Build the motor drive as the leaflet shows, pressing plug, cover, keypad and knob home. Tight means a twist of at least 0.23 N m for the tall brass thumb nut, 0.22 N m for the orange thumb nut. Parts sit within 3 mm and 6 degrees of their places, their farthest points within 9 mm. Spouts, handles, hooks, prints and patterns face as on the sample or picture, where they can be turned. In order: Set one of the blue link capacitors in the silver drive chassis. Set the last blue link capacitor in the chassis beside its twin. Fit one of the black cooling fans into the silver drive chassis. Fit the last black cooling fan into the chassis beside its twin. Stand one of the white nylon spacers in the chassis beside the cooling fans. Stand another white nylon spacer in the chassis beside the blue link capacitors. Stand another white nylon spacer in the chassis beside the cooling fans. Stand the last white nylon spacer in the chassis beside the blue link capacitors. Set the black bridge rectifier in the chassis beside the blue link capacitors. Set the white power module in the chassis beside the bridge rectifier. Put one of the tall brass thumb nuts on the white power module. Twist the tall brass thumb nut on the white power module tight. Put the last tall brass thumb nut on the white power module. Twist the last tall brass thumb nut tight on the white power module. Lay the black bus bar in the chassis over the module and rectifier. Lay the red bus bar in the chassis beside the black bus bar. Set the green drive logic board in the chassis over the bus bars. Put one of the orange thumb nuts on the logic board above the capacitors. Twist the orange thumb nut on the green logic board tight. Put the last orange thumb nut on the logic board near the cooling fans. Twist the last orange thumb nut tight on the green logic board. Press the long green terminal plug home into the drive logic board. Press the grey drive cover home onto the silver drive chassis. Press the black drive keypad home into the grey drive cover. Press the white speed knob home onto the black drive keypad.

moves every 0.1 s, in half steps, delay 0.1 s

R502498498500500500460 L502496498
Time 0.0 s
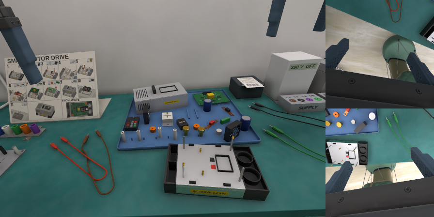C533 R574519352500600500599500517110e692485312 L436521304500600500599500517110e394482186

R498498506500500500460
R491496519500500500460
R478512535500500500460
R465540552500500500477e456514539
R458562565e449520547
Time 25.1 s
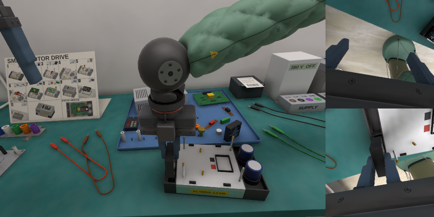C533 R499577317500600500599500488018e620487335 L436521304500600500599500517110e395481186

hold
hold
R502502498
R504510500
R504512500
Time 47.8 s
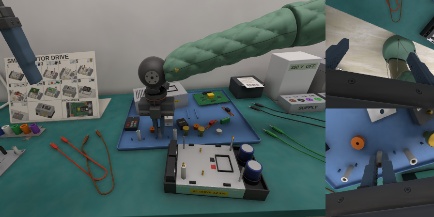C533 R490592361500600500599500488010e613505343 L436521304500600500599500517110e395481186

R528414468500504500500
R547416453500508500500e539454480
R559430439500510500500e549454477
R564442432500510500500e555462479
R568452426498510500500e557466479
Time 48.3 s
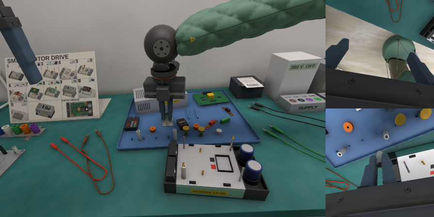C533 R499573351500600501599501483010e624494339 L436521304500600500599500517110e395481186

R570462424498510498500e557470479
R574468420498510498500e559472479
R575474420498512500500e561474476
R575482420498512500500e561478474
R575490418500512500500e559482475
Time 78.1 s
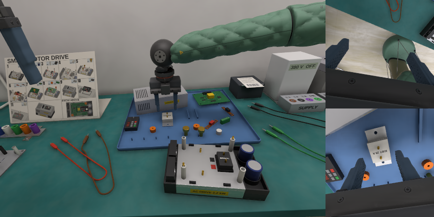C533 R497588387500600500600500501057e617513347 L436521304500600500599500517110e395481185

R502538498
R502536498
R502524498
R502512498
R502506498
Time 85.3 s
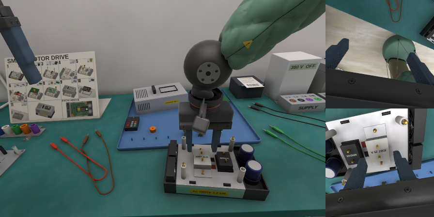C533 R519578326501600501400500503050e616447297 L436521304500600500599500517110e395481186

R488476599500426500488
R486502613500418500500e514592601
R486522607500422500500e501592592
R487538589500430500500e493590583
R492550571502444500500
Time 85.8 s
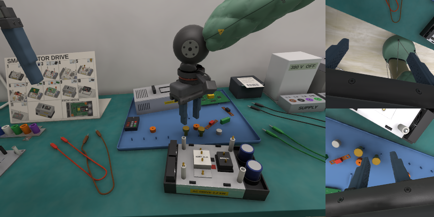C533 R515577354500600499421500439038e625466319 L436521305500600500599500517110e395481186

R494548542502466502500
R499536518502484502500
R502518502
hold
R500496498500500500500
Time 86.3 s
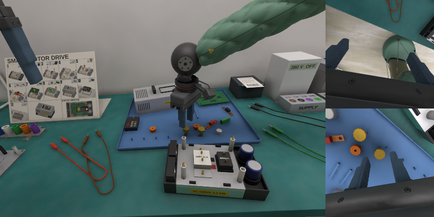C533 R514587362500600500437500422038e624478329 L436521304500600500599500517110e394481186

hold
R502498500
hold
hold
R502506500
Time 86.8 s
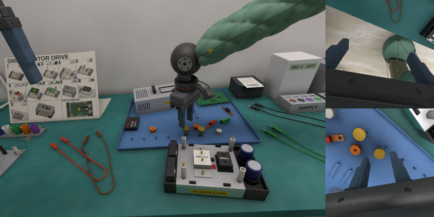C533 R514587362500600500437500422038e624478329 L436521304500600500599500517110e395481186

R502516502
R502520502
R502518500
R502514498
R504510498
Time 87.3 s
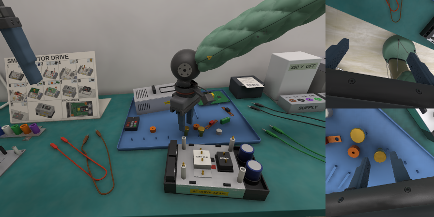C533 R514592363500600500437500422038e623480330 L436521304500600500599500517110e394481186

R504506498
hold
R502498498
R502498498500500500462
hold
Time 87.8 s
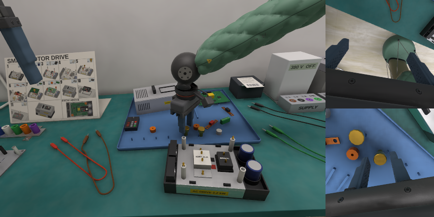C533 R514594363500600500437500422032e623481331 L436521304500600500599500517110e394481186

hold
hold
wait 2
R502476496500496500500
R504452492500486500500e504494494
R505436480500462502500e516494495
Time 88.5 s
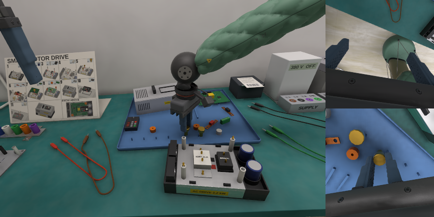C533 R514591362500600500439500421021e624479330 L436521304500600500599500517110e395481186

R504430468500438502500
R506440464500428500500
R506454464500426500500
R506462464500424500500e519522513
R506466462500420500500e515520513
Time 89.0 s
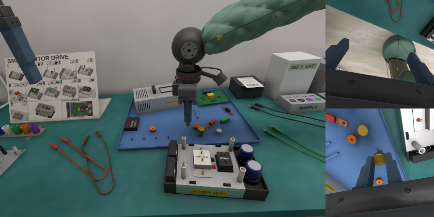C533 R515577355500600500488500401021e632480330 L436521304500600500599500517110e395481186

R504470462500422500500e513524515
R506474460500424500500e511528517
R506476460500422500500e509530518
R506478464500422500500e507530520
R506482462500420500500e505530520
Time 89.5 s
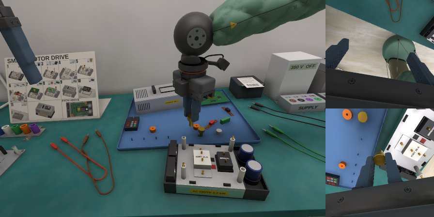C533 R516569343500600500565500424021e639485333 L436521304500600500599500517110e395481186

R506484462500422500500e503530518
R506488460500422500500e501532518
R506488462500424500500e499532518
R506490462500422500500e499534520
R506492462500422500500e497536520
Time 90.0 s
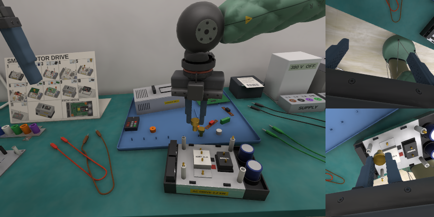C533 R517566333500600500599500489021e642492337 L436521304500600500599500517110e394481186

R506496460500422500500e495534518
R506498462500424498500e493534518
R506502462500420500500e491538521
R506506462500422500500e491538521
R506512462500422500500e489540521
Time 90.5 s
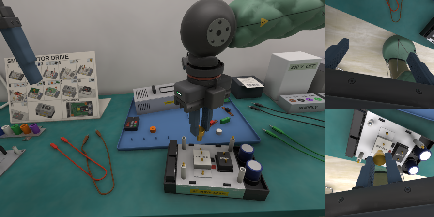C533 R518566323500600500580500560021e642500341 L436521304500600500599500517110e394481186

R504520462500424500500e487544521
R504530466500432500500e485546521
R504540472500444500500e485546521
R505540482500464500500e487538517
R503532490500482500500e491526511
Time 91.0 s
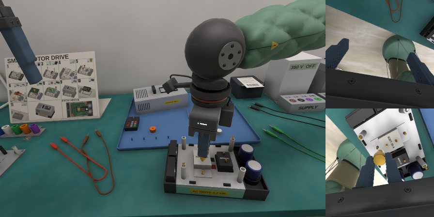C533 R518573315500600500533500594021e641509345 L436521304500600500599500517110e394481186

R504516494e492518506
R502502498
hold
hold
R502504498
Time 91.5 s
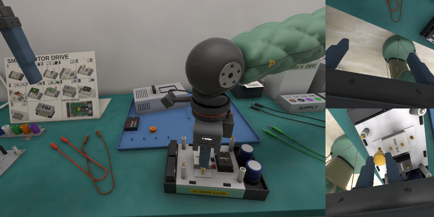C533 R518578314500600500526500597021e640512346 L436521304500600500599500517110e395481186

R502510498
R502510498
R502508498
R502508496
R502508498
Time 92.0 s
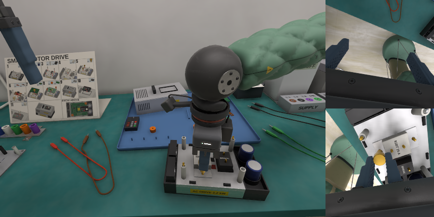C533 R518581314500600500526500597021e640513346 L436521304500600500599500517110e395481186

R502506500
R502504498
hold
hold
hold
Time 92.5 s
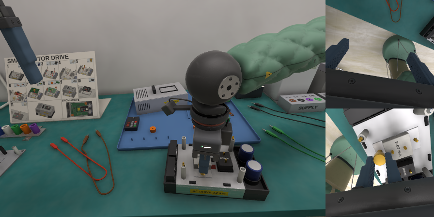C533 R518583314500600500526500597021e639515347 L436521304500600500599500517110e395481186

R502498498500542500500e494488496
R502498498500586500500
R502498498500600500500e493464486
R502498500500602500500
R502498500500602500500e491462484
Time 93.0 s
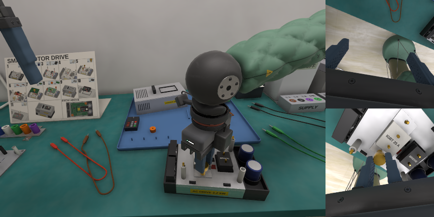C533 R518583313500600500582500557021e639506344 L436521304500600500599500517110e394481186

R502498500500602500500
R500498500500602500500e487460483
R502498500500602500500
R502498500500602500500e485456479
R502498500500602500500
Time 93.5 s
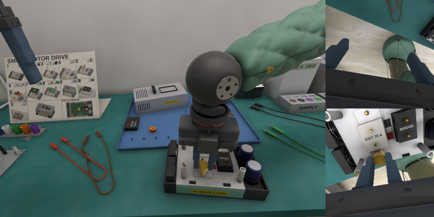C533 R518583314500600500593500464021e638494338 L436521304500600500599500517110e395481186

R502498500500604500500e483454475
R502498500500604498500
R502498500500602498500e476450471
R502498500500602498500
R502498498500602498500e474450465
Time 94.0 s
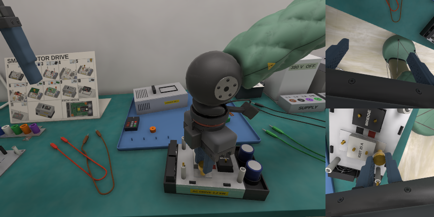C533 R518583314500600500522500402021e634479329 L436521304500600500599500517110e394481186

R502498498498602500500e472448462
R502498498498600500500
R502498498498602500500
R502498498498602500500e463450454
R502498498498602500500
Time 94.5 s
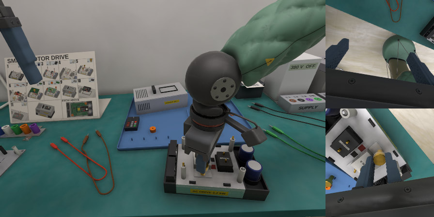C533 R518583314500600501432500427021e627463316 L436521304500600500599500517110e394481186

R502498498498604500500
R502498496498602500500e453450443
R502498496500602500500
R502498496500602500500
R502498496500600500500
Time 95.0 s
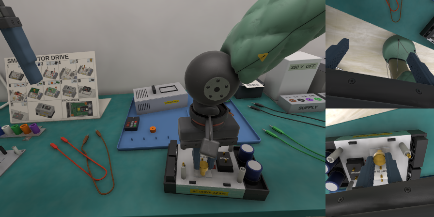C533 R518583314500600500400500507021e618450301 L436521304500600500599500517110e395481186

R502498496500600500500
R502498496500602500500
R500498496502596500500
R500498496502560500500
hold
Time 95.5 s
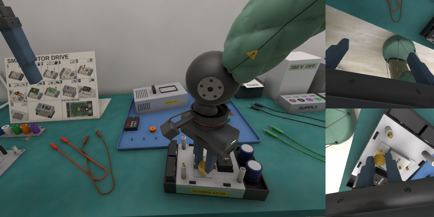C533 R519583314500600500444500583021e604439281 L436521304500600500599500517110e395481186

R500498496500502500500
hold
hold
R500498496500498500510
R500498496500498500507
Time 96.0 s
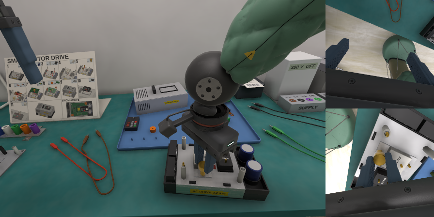C533 R519583314500600500448500585021e601438278 L436521304500600500599500517110e395481186

hold
hold
R504496498500492502500e505512524
R504496498500456502500e542532572
R504498500500418500500
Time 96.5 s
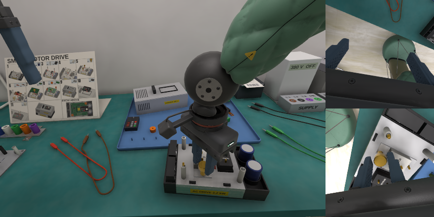C533 R518582313500600500441500581028e603438279 L436521304500600500599500517110e395481186

R504498502500402500500
R500496500500398500500
R500496496500396500500
R502498496500394500500
R502498498500396502500
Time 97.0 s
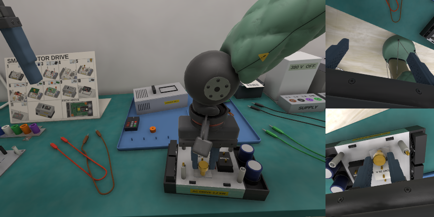C533 R518582313501600500401501489028e622454306 L436521304500600500599500517110e395481186

R502498500500396502500
R504498500500394500500e528568569
R502498498500394500500
R502498496500394500500
R502498498500396500500e517566551
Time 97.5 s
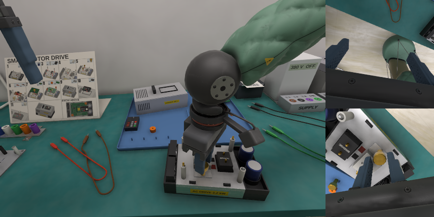C533 R518582314500600500447500415028e630468321 L436521304500600500599500517110e395481186

R502498500500396502500
R502498498500396502500e513564545
R504498498500394500500
R502496498500396500500e504560538
R502498498500394500500
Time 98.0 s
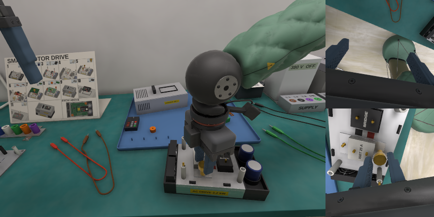C533 R518582314500600500552500415028e636488335 L436521304500600500599500517110e394481186

R502498498500394500500e504558532
R502498498500398500500
R502498498500394500500e502554528
R502498498500396500500
R502498498500396500500e499552524
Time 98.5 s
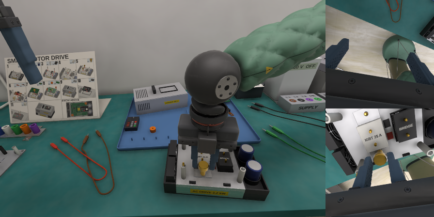C533 R518582314500600500599500489028e638499341 L436521304500600500599500517110e395481186

R502498500500394500500
R502498500500394502500e499550520
R504498498500394502500
R504498498502400500500e495542516
R502498498502434500500
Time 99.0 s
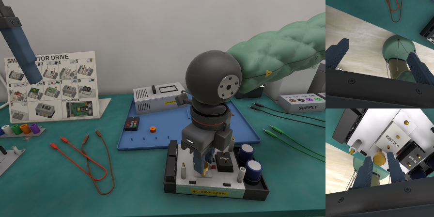C533 R518583314500600500563500577028e640512346 L436521304500600500599500517110e395481186

R502498498500476500500
R502498498
R502496498500500500472
hold
hold
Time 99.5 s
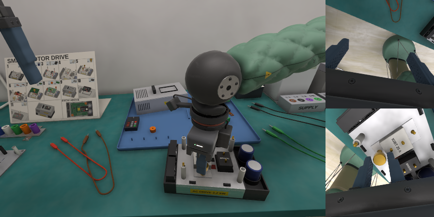C533 R518583314500600500546500589022e639515347 L436521304500600500599500517110e394481186

hold
R502498500500506500500
R502498500500542500500
R502498500500584500500e493470490
R502498500500606500500
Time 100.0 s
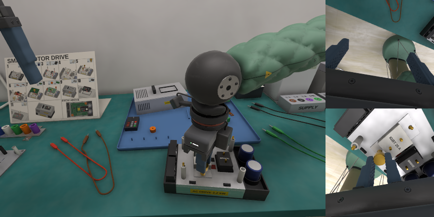C533 R518583314500600500565500576020e639514347 L436521304500600500599500517110e395481186

R502498500500610500500e493460484
R502498500500608500500
R502498500500608500500e491458482
R502498500500610500500
R502498498502610500500e487452479
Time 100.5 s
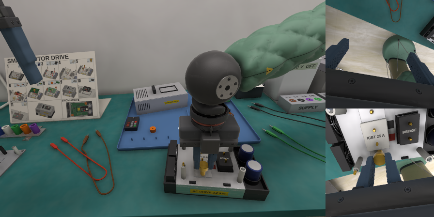C533 R518583314500600499599500483020e639501342 L436521304500600500599500517110e394481186

R502498498502612500500
R502498498500612500500e482448473
R502498498500610500500
R502498498500608498500e478448469
R502498498500608500500
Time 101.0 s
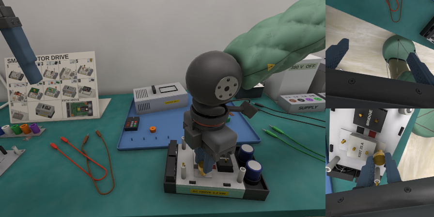C533 R518583314500600500525500403020e635483332 L436521304500600500599500517110e394481186

R502498498500612500500e474446463
R502498498500610500500
R502498498500610500500e468444458
R502498498498610500500e463442452
R502498498498610500500
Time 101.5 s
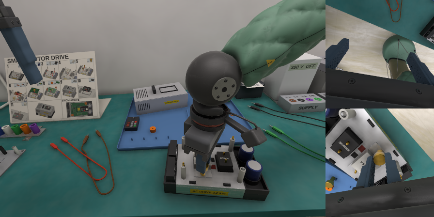C533 R518583314500600501436500423020e631470322 L436521304500600500599500517110e394481186

R502498498498610500500
R502498496500610500500e453446443
R502498496500608500500
R500498496500608500500e442448431
R502498496500608500500
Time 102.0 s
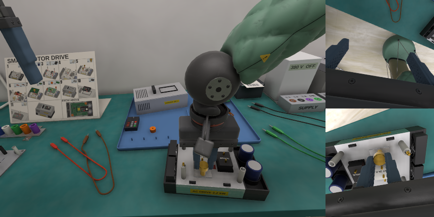C533 R518583314500600500402500517020e621453305 L436521304500600500599500517110e395481186

R500498496500608500500
R500498496500608500500
R500500496500608500500
R500500496500608500500
R500500496500602500500
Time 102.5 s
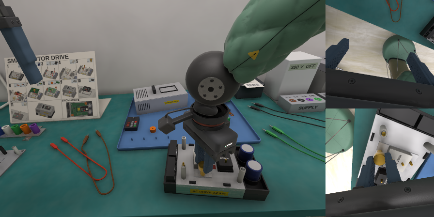C533 R519583314500600500466500594020e605440282 L436521304500600500599500517110e395481186

R500500496500566500500
R500498496500524500500
hold
R500498496500498500500
R500498496500498500510
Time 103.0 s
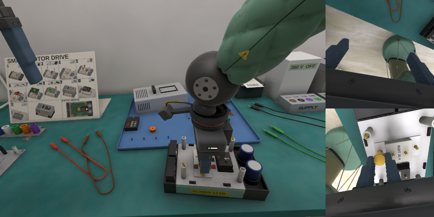C533 R519583314500600500506500600020e596436270 L436521304500600500599500517110e395481186

R500498496500498500509
hold
hold
R502498498500494500500
R504498498500458500500
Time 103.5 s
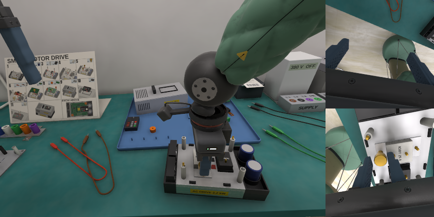C533 R518583314500600500504500600029e595436270 L436521304500600500599500517110e395481186

R504498498500418500500
R504498500500400500500
R502498500500394502500
R500496498500396502500e556548597
R502496498500394500500
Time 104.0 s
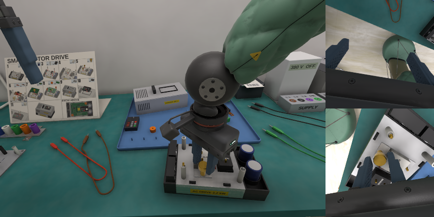C533 R518583314500600500424500565029e611444291 L436521304500600500599500517110e395481186

R502498498500394500500
R502498498500398500500
R502498498500396500500
R502498498500396502500
R502498498500398502500e530564566
